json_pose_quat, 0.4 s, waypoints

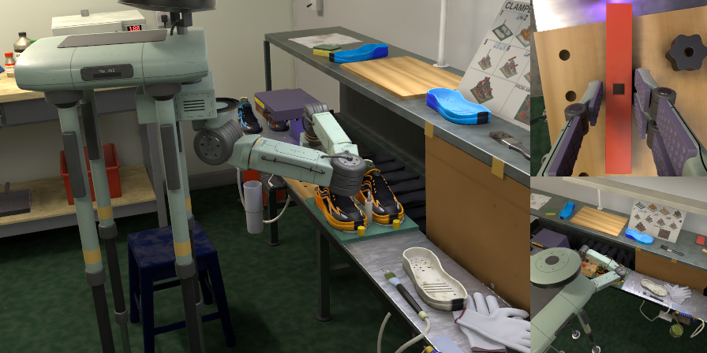R 538 334 41, -2 42 -91, 100 4 0, 32. Base. Camera 209 -1671 859, 8 92 -38, 99 -10 -5
{"arm": {"position": [0.538, 0.334, 0.041], "rotation": [0.154, -0.678, -0.703, -0.148], "gripper": 0.032}, "base": [0.000, 0.000, 0.000]}

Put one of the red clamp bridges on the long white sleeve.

{"arm": {"rotation": [0.155, -0.678, -0.703, -0.150], "gripper": 0.019}}
